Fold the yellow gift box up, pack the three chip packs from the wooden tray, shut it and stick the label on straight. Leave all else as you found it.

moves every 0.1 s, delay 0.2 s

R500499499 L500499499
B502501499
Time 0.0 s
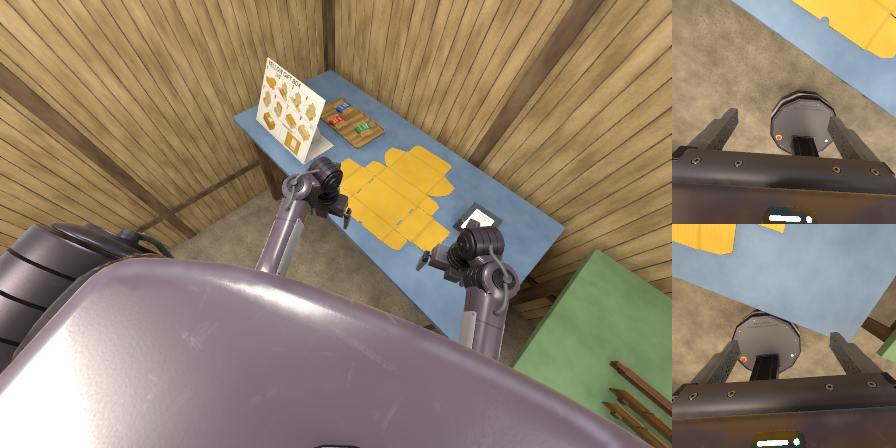C561 R573665302500600500593500462110e547621217 L494666347500600500592500462110e460620267

B507505496
B514510492
B521515488
B528519484
B533523481
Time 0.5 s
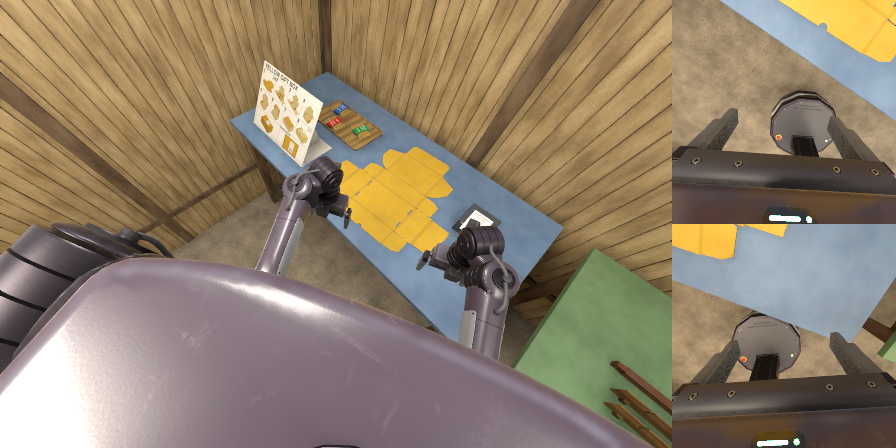C560 R573665303500600500593500462110e547621218 L494666348500600500592500462110e460620267

B539527478
B544530475
B548532473
B550534471
B553536469
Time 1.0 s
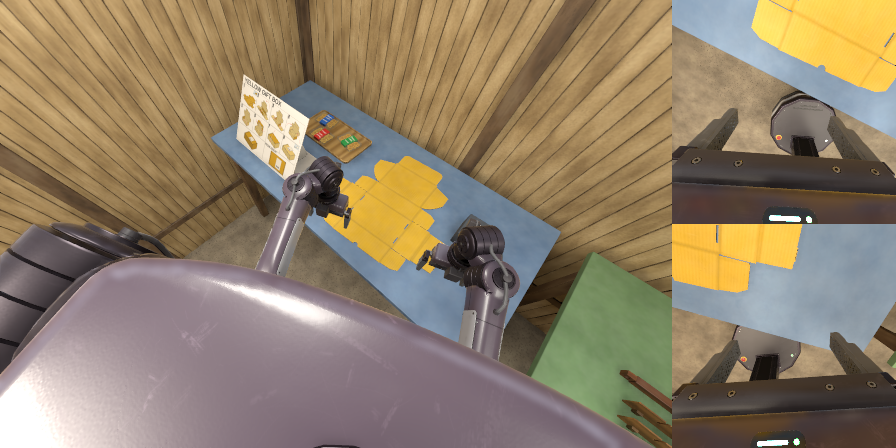C561 R573665302500600500593500462110e548621216 L494666348500600500592500462110e461620264

B554537469
B554537469
B554537469
B553536470
B550534472
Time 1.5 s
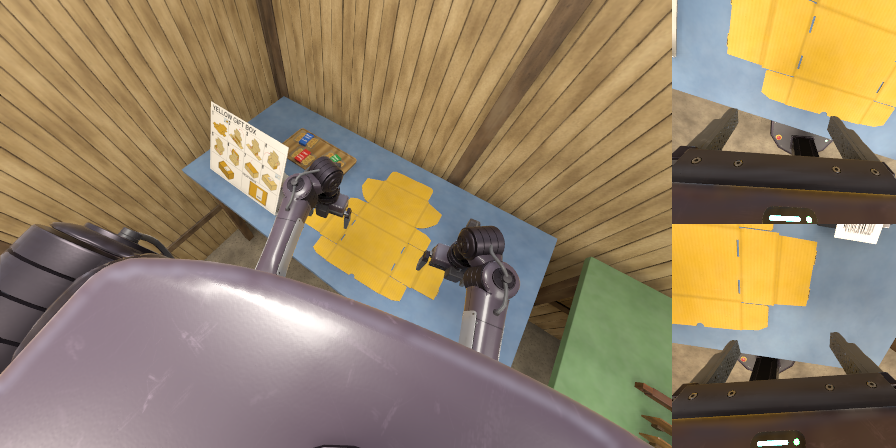C561 R573665302500600500593500462110e548621214 L494666347500600500592500462110e461620263

B547532473
B543529475
B538526478
B532522481
B526518485
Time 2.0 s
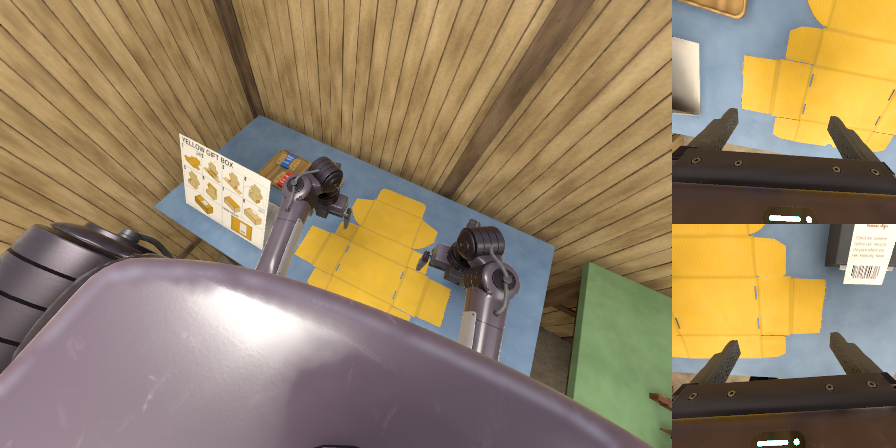C561 R573665301500600500593500462110e547621214 L494666347500600500592500462110e461620263

B520514489
B513510492
B506505496
hold
hold
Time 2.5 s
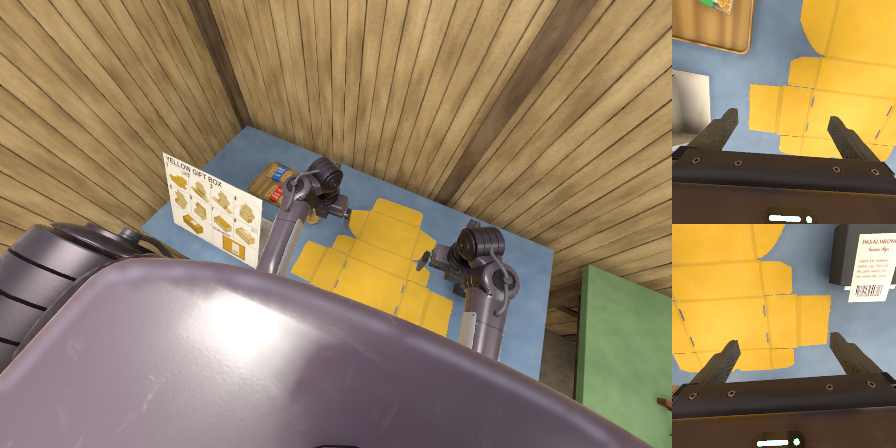C561 R573665301500600500593500462110e547621215 L494666346500600500592500462110e461620265

hold
hold
hold
hold
hold
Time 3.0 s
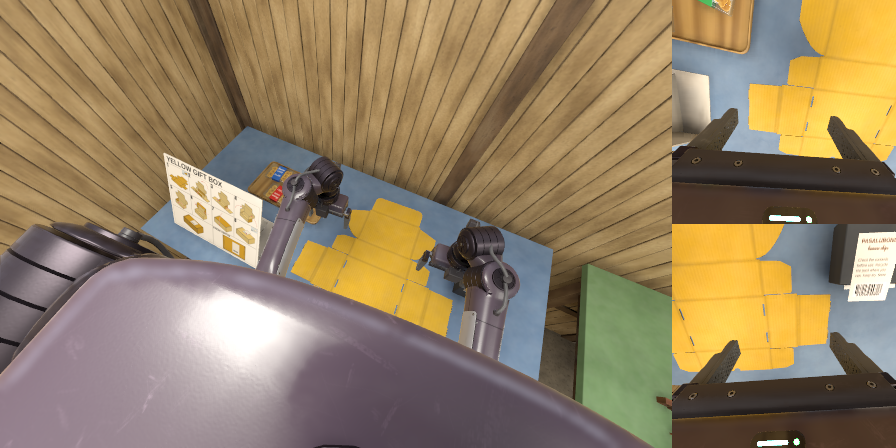C561 R573665302500600500593500462110e547621218 L494666348500600500592500462110e460620267

L499499498
hold
R500500498500500500478 L500500498500500500478
R498511489 L495510488
R496526475500501500460 L487525472500500500460
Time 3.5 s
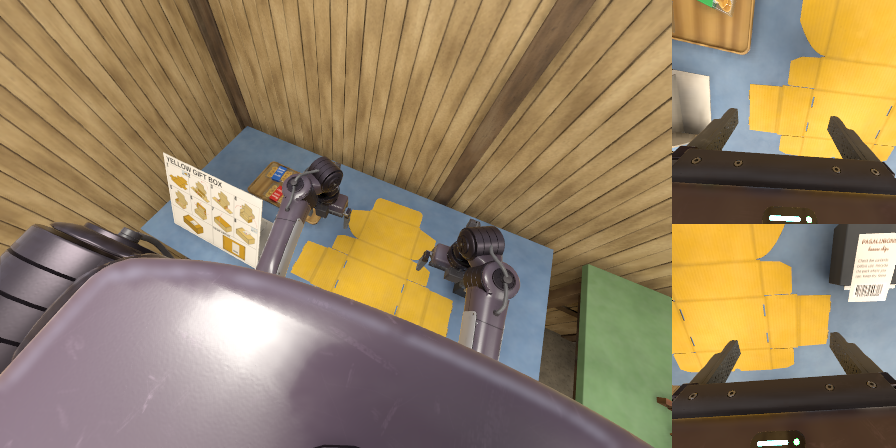C561 R573665302500600500593500462110e547621217 L494666347500600500592500462110e461620267

R495534464500501500460 L482533461500501500460
R495534462501500500460 L481534458501501500460
R495535463501500500460 L481534459501501500460
R495536465500501500460 L482535461500501500460
R495536465500501500460 L483536462499500499460
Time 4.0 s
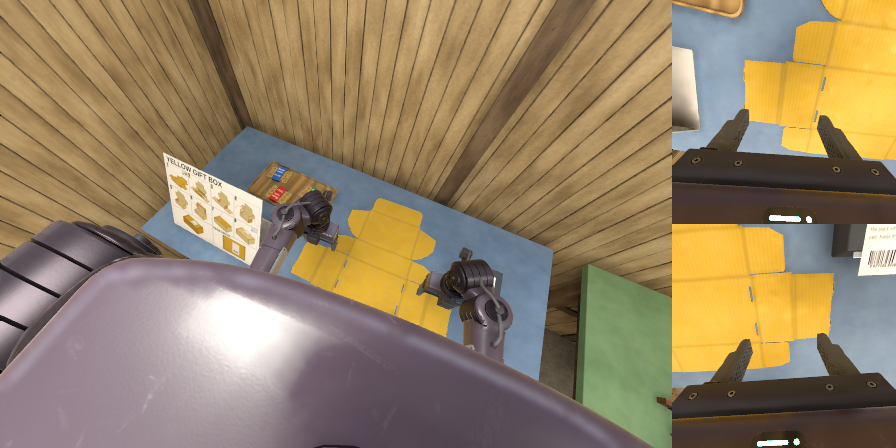C561 R571680287500600500592500461072e548620203 L487681331499600501592501461076e449621255

R496536465500501500460 L482535462500500499460
R496533467500501500464 L483532463500501500460
R496528471 L485528467
R496521478 L489521476
R498514486 L493513485
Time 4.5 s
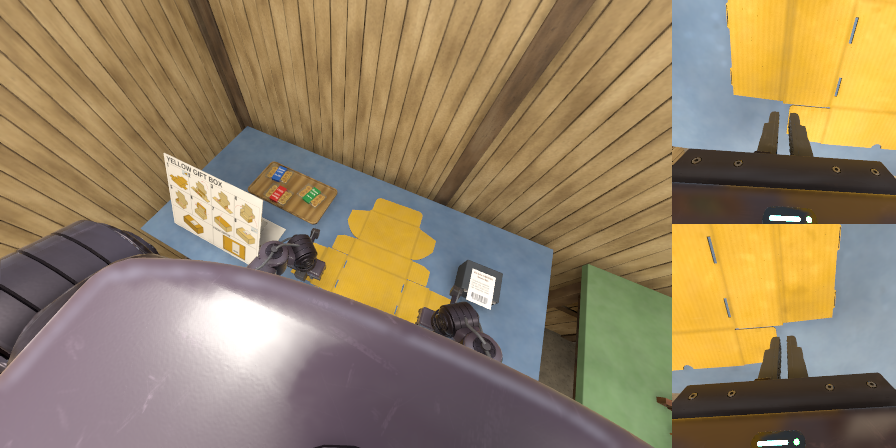C561 R569700269500600500591500460000e555615187 L477700311500600500592500460004e427616246

R499507493 L497506492
hold
hold
hold
hold
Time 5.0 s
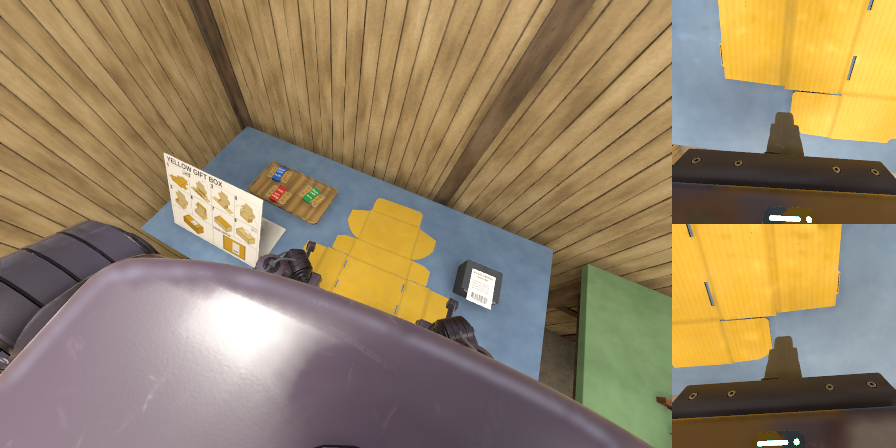C561 R568705264500600500591500460000e557613183 L475705305500600500592500460000e421613245

hold
R499499499 L500499499
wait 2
R499517500 L499518501
R498533502500501500500 L498534504500501500500
R499529502 L498528504
R499515501 L499514501
R499508498 L499508499
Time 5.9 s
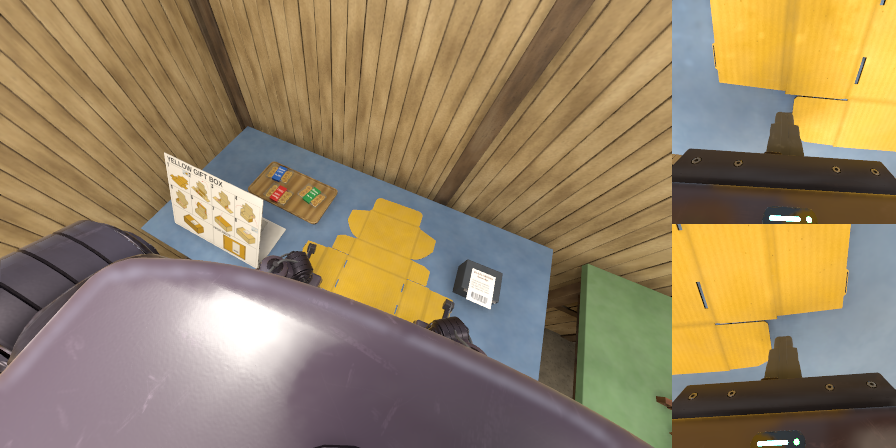C561 R567712264500600500591500459000e560614187 L475713306500600500591500459000e422615249

R499506498 L500506498
hold
L500502499
hold
hold
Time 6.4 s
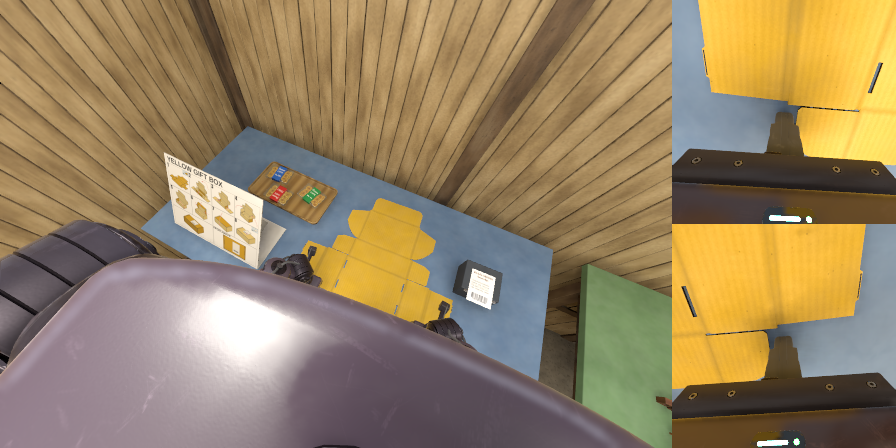C561 R567718265500600500591500459000e561615189 L474717307500600500591500459000e423615251

R498501500 L501501498
R497500501 L503500497
R493500502 L507500496
R490499504 L508499495
R493495502 L506495496
R495489501 L504489497
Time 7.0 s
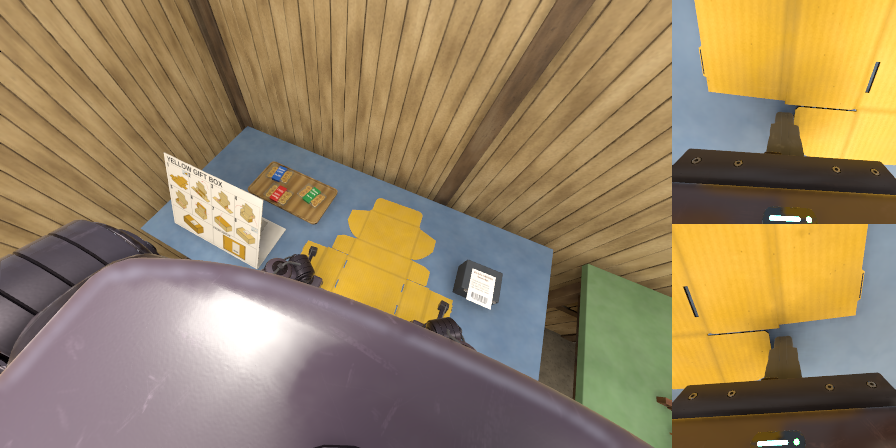C561 R566717265500600500591500459000e560615189 L475717306500600500591500459000e423615251

R494484502 L506484496
R493482503 L507482496
R491482503 L509482495
R489483504 L510483494
R487485505 L512485494
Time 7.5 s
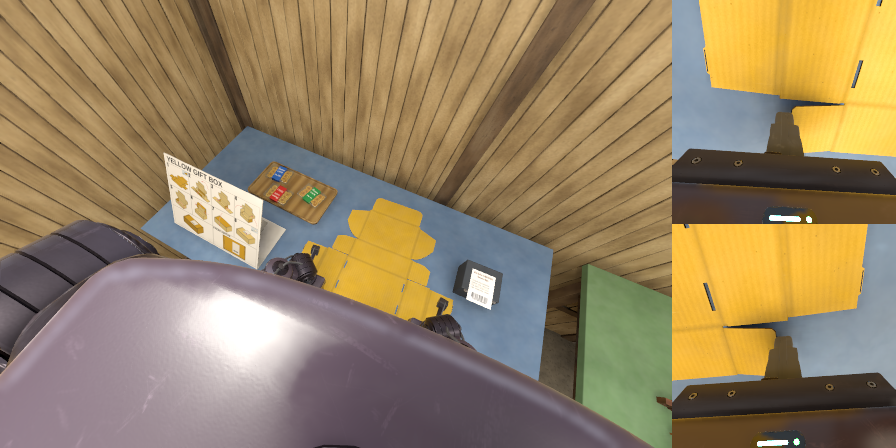C561 R564712266501600499591499459000e560614187 L477711305499600500591501459000e422615249

R486487506 L513488493
R485492506 L515492492
R483496507 L516496492
R480501508 L519501490
R480503509 L520503491500500499500
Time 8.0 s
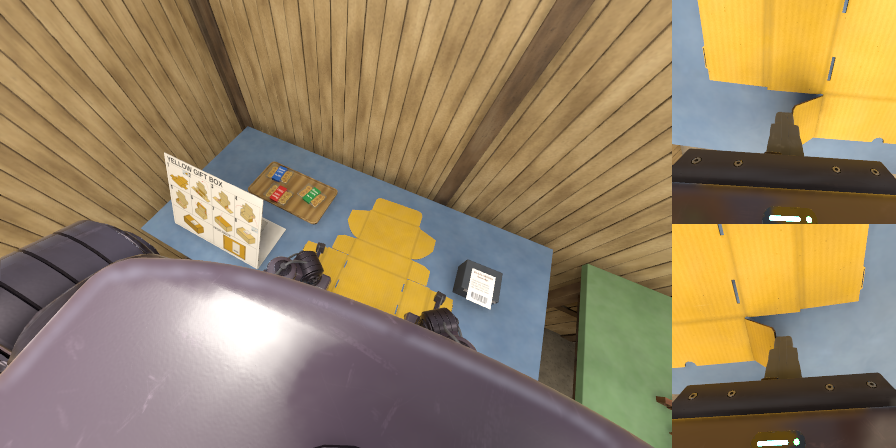C561 R560704268501600499591499458000e559614186 L482704303499600500591501459000e423615247

R476505511 L524504489
R472508511 L527507487
R475513510 L524513488
R479518508 L520518490
R484521506 L516521492
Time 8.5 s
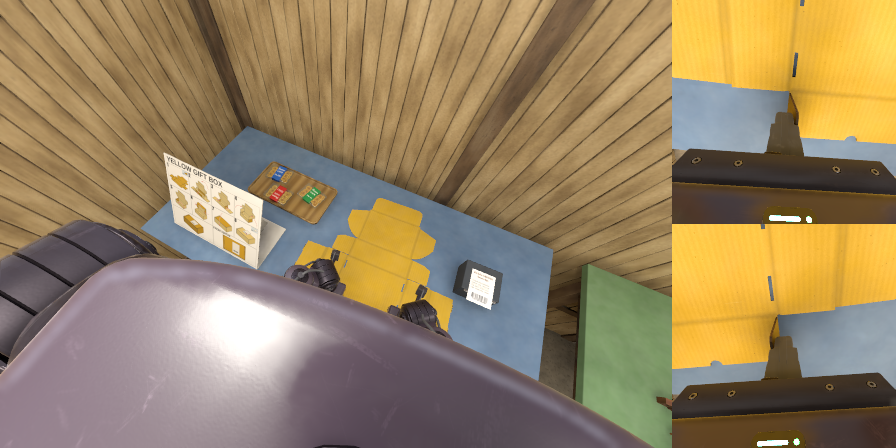C561 R547706273500600500591500459000e560616191 L494706297500600500591500459000e425616251

R490517503 L510518494
R503494497 L495495500e495498500
R517471491 L481471508e483494489
R531470494 L474470520
R540481503 L475480530
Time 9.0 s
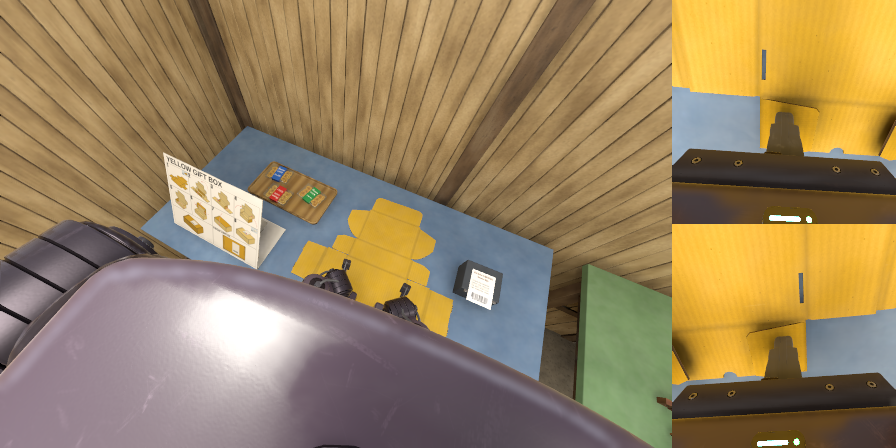C561 R541712276500600500591500459000e559618196 L500712294500600500591500459000e429618254

R543491513 L485491540
R542498520 L494498546
R540503526 L499503548
R538505531 L500505548
R535506534 L501506548
